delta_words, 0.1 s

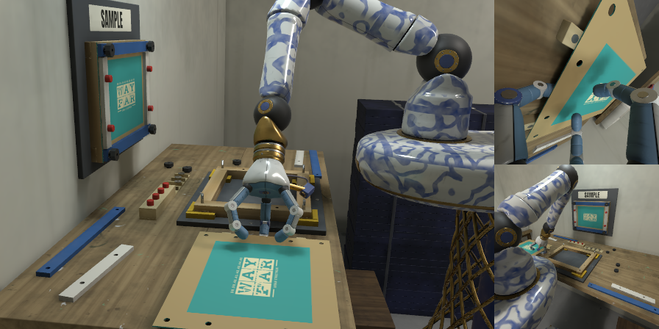R 36 356 785, -7 79 -61, -8 -61 -79, 54, tips 0 -35 137, 30 18 136, -31 18 136. Base. Camera 384, 1 27 96, 100 -3 0

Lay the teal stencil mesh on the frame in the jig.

R up 1 near 2 tipnear 1 open 1t500498501i500500500m500500500 B500500500
